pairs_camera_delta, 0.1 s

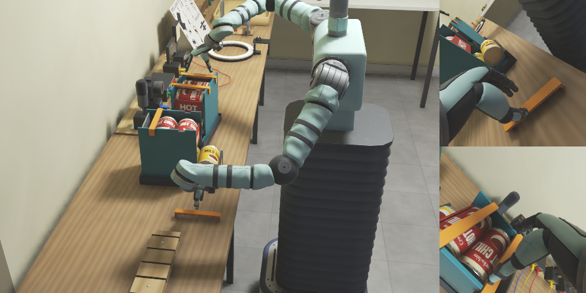R -85 -310 2204, 1 85 53, -99 -7 13, 81, tips 13 -10 103, 18 89 104, 3 90 105. L -71 182 1794, 2 85 53, -15 53 -84, 33, tips 13 -16 104, 18 -62 105, 3 -62 105. Base. Camera 1177, -1 -85 -53

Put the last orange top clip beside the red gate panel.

R: position x=+0 y=+0 z=+0 | L: position x=-1 y=+5 z=+4 grip=+1 thumb thumb_x=+0 thumb_y=+0 thumb_z=+0 index index_x=+0 index_y=+0 index_z=+0 middle middle_x=+0 middle_y=+0 middle_z=+0 | base forward=+0 left=+0 turn_left=+0.0
